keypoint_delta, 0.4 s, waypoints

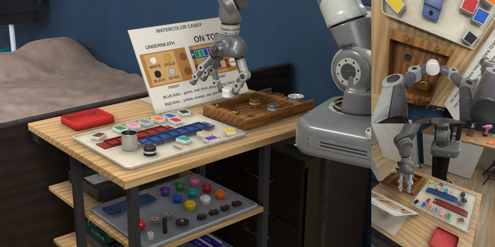R 128 536 1918, -3 100 2, -81 -4 58, 32, tips 0 -29 176, 30 113 166, 0 26 178, -30 113 166. Camera 639, 0 33 95, 100 1 0

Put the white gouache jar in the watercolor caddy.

R519544517488500509512501492t500502500i500501500m500497500r500500500
